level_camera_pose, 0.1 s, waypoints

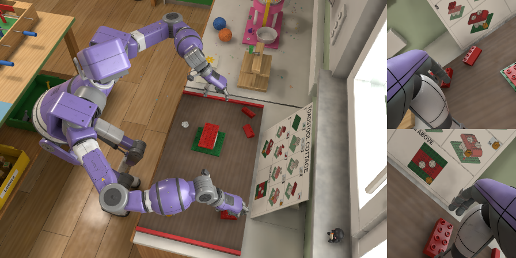R 143 1229 502, 0 100 0, 100 0 -8, 76, tips 15 1 124, 24 93 125, 7 92 125, -10 40 66. L 107 1160 1004, 0 100 0, -97 0 24, 56, tips 15 2 125, 15 -95 125, 6 -43 74, -10 -40 66. Base. Camera 1290, 0 81 58, 100 0 0
R536807376500600500600500492076t500500500i500500500m500500500r500500500 L527790501500600500403500524056t500500500i500500500m500500500r500500500 B500500500

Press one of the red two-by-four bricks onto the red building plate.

R536811375500600500600500492075t500500501m499499500r500500499 L527790501499600500403499524056t500501500m500499499
